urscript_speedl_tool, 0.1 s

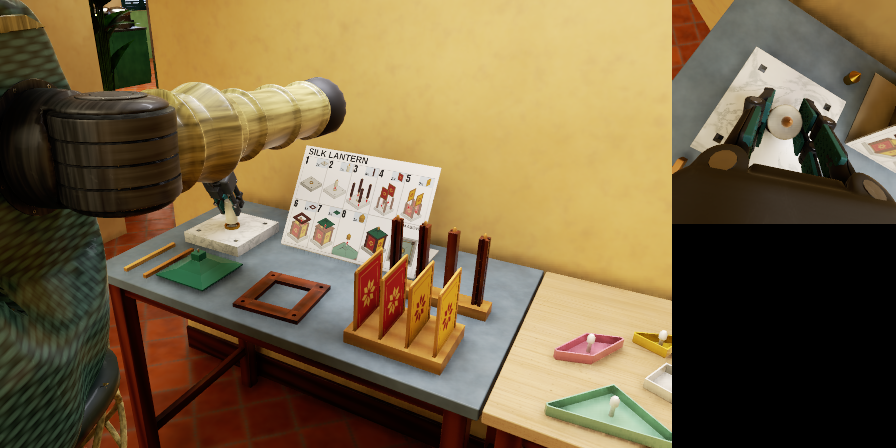R -308 615 1513, 13 85 51, 97 0 -26, 34. Base. Camera 718, 0 41 91, 100 0 0

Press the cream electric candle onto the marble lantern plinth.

speedl(in_tool([-0.010, -0.003, 0.017, 0.00, 0.00, 0.00]), a=5)
rq_move(255)
set_base([0.000, 0.000, 0.00])
